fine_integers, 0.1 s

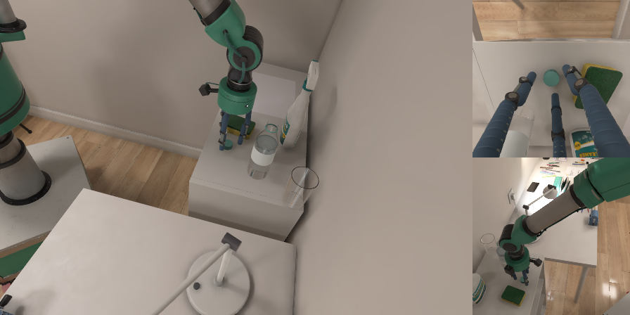R 566 665 32, 0 -1 -100, -100 4 0, 60. Camera 1034 287 619, -50 45 -74, 54 83 15
56594,66465,3229,21697,-22621,74,6009

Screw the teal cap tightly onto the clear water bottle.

56603,66479,1685,21731,-22663,61,6007
